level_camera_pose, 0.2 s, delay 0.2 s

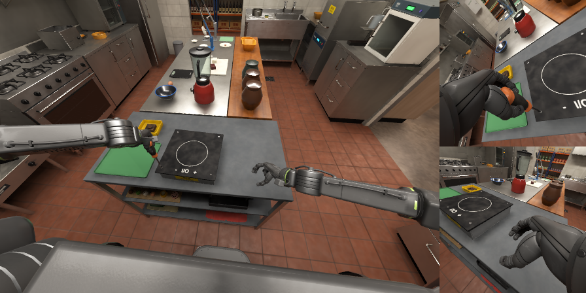R 153 550 275, -52 85 -5, -11 -1 99, 44, tips 13 11 105, 20 68 105, 6 68 105, -8 34 55, -18 33 50. L -280 469 368, 0 100 -2, 21 -2 -98, 25, tips 13 -19 104, 20 -56 105, 5 -57 105, -9 -36 47, -18 -35 43. Base. Head 6 51. Camera 723, 0 78 62, 100 0 0
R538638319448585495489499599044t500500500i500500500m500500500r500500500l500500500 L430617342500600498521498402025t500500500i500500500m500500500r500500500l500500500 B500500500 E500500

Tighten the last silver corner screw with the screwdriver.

Rr500500499 L429617341500600500438500422009t502481495i499508497m500511496
